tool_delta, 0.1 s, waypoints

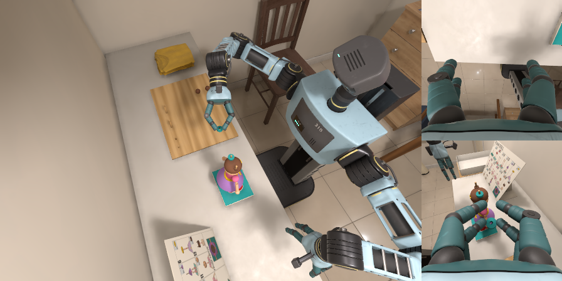R 19 601 363, 2 47 -88, -100 1 -2, 13, tips 19 -15 130, 19 14 130, -19 16 130, -19 -18 131. L 283 734 -8, 0 100 0, -39 0 92, 112, tips 19 66 131, 19 -66 131, -19 -66 131, -19 66 131. Base. Camera 945, -2 89 46, 100 2 0

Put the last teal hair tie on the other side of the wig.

R544485548507501495501t500499500i500500500m500499499r500503499 L500500500500500500500 B500500499
